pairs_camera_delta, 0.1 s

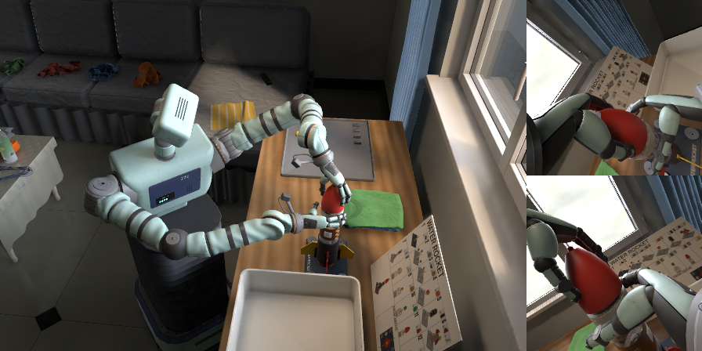R 209 109 1409, 58 -36 73, 81 36 -46, 81, tips 13 -9 103, 18 88 104, 3 89 105. L 211 66 1376, 0 78 63, -78 -39 49, 58, tips 13 -7 105, 18 -77 106, 4 -77 105. Base. Camera 1242, -2 -77 -63

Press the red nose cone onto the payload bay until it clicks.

R: position x=+0 y=+0 z=+0 rotation rx=+0.0 ry=+0.1 rz=+0.1 thumb thumb_x=+0 thumb_y=+4 thumb_z=+0 index index_x=+0 index_y=-4 index_z=+0 middle middle_x=+0 middle_y=-3 middle_z=+0 | L: position x=+0 y=+0 z=+0 grip=-15 thumb thumb_x=+0 thumb_y=-23 thumb_z=-3 index index_x=-1 index_y=+12 index_z=+0 middle middle_x=+1 middle_y=+11 middle_z=-1 | base forward=+0 left=+0 turn_left=+0.0
